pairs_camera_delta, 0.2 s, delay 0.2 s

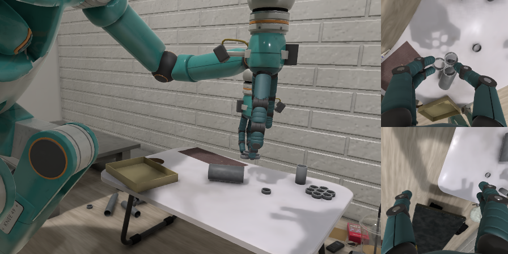R 113 1 485, -3 98 21, 27 -20 94, 126, tips 0 -75 146, 12 74 147, -12 74 147. L 155 61 781, -4 97 22, 7 23 -97, 36, tips 0 27 145, 12 -26 146, -12 -26 146. Camera 560, 3 -98 -21

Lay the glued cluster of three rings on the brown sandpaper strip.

L: position x=-35 y=-21 z=+88 rotation rx=+0.1 ry=+0.0 rz=+0.2 grip=-15 thumb thumb_x=+0 thumb_y=-10 thumb_z=-3 index index_x=+0 index_y=+9 index_z=-2 middle middle_x=+0 middle_y=+9 middle_z=-2
